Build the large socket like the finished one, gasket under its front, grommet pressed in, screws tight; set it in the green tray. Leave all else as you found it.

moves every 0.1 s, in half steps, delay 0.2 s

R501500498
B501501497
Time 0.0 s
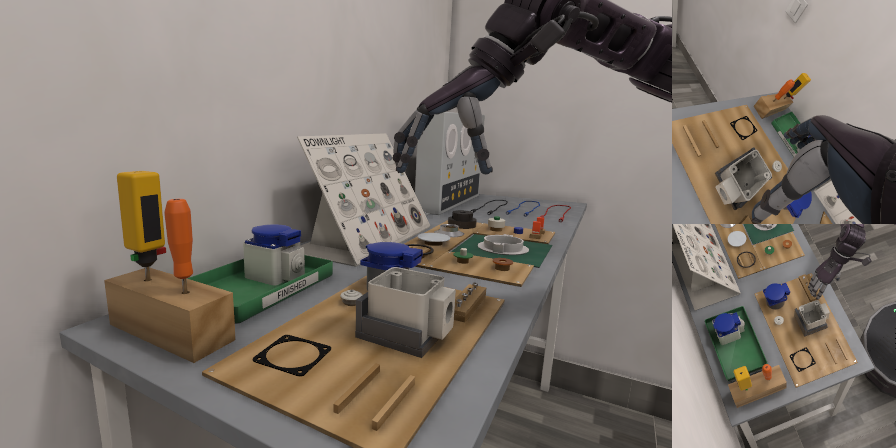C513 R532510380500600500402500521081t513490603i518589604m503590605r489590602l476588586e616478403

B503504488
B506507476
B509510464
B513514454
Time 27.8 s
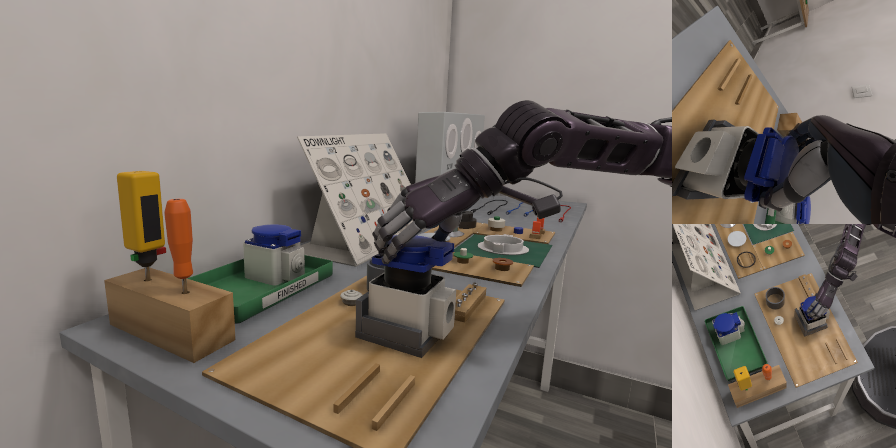C513 R525539384470583547414497450064t510501605i515578605m503577605r490578602l477573592e621509392

R497536501499500497500
R500532500
R503530499
R501532498503500488500
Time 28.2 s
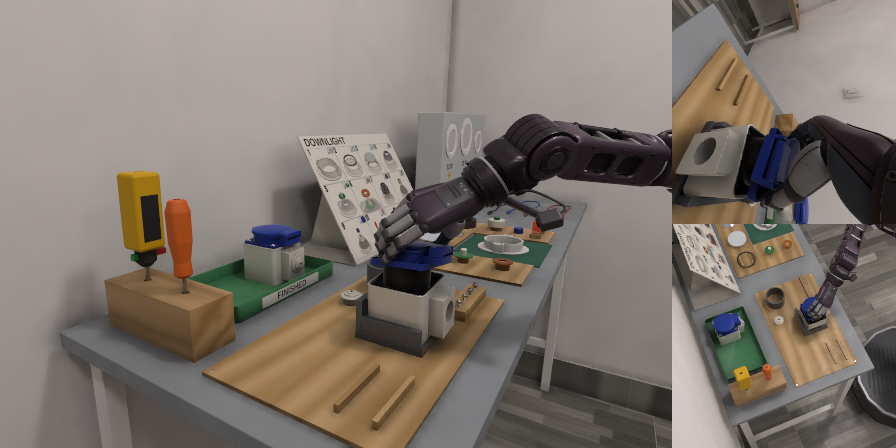C513 R525540385464581546414491450064t510501605i512579604m502577605r489578602l477573592e623512392

R497534497502500484500
R495536496503498482500
R495538496503498482500
hold
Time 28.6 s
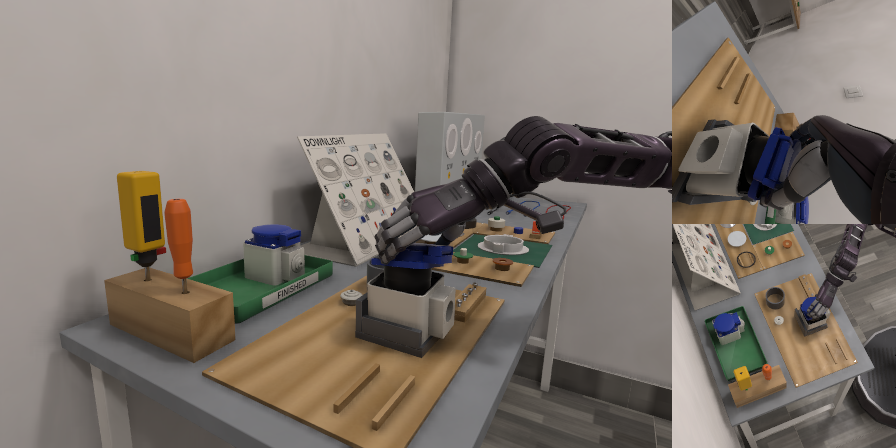C513 R525541385466582546414492450064t510502605i511580604m501578605r488578602l477573592e623511392

R498536495501500486500
hold
hold
R498518495
R497502497
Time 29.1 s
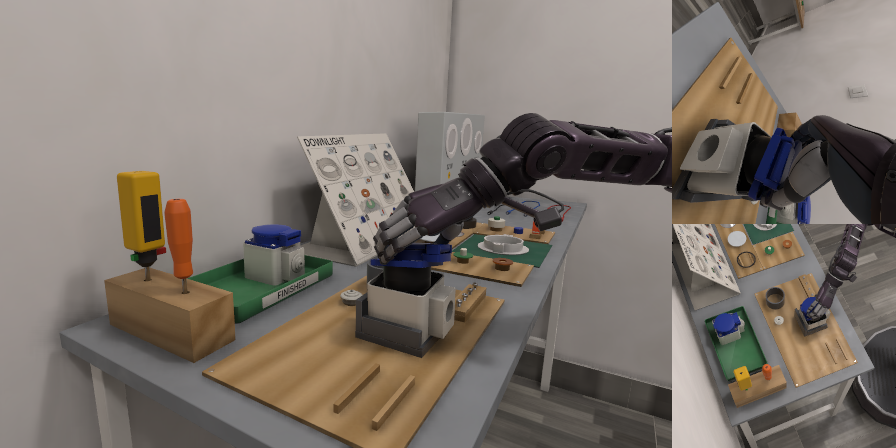C513 R525541385467582547414494450064t510502605i510580604m501578605r488578602l477573592e622511392

R497500497
R499502497
hold
hold
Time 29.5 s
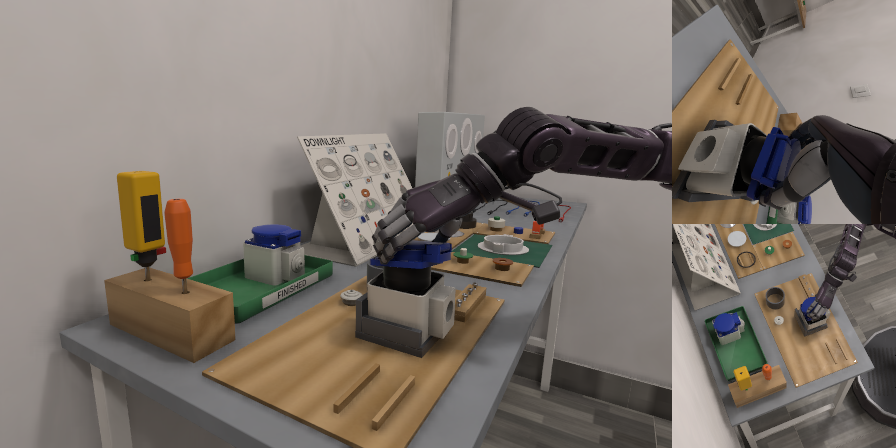C513 R524540385470583546414497450064t512502605i513579604m503578605r490579602l477573592e621509392

R501500498
R500494500
R499484502
R497476501
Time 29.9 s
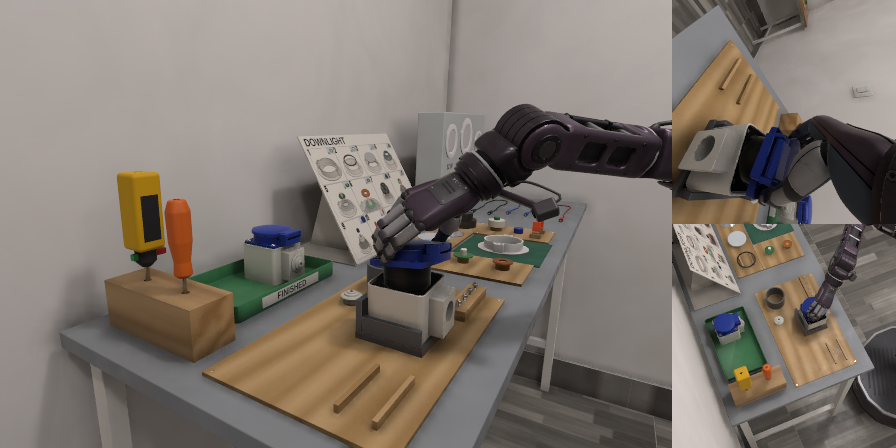C513 R524539385471583547414498450064t513503605i514579605m503578605r490579602l477573592e620509392

R498466499
R499466497
R499476497
hold
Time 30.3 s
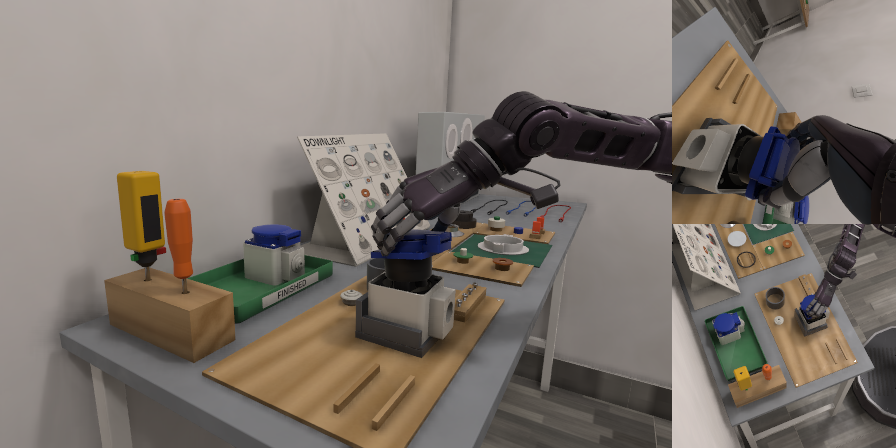C513 R524535386472584547414499450064t513502605i516579605m504578605r490579602l477573592e620506392

Rt502529498i500484501m499491500
hold
hold
hold
